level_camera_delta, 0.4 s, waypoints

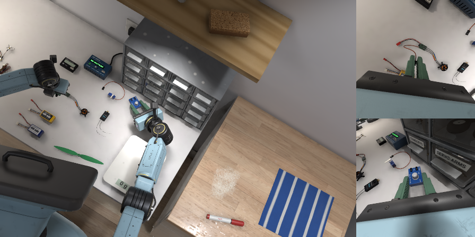R 85 1464 664, -45 48 75, 86 1 51, 33. L -230 1411 675, 6 99 15, 97 -2 -25, 7. Camera 1479, 16 91 38, 98 -17 0

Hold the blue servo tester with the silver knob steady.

R498494497500500500467 L497496511501534501493
